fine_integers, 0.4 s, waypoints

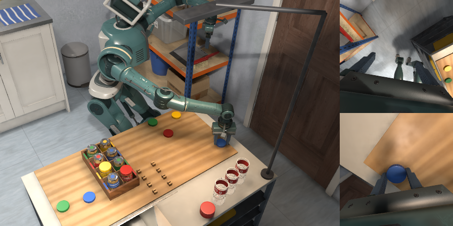R 621 -331 33, 1 0 -100, -97 -23 -1, 51. L 461 264 252, 0 0 -100, 0 -100 0, 110. Base. Camera 557 -1564 1292, -12 74 -67, 98 20 4
62074,-33068,3341,-24613,19421,-30,5065,46121,26409,25223,31409,40,-3,11000,0,0,0

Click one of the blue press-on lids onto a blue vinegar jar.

50351,-39280,8095,-24606,19429,-27,3968,46097,26407,25242,31409,38,4,11000,-6,-2,1
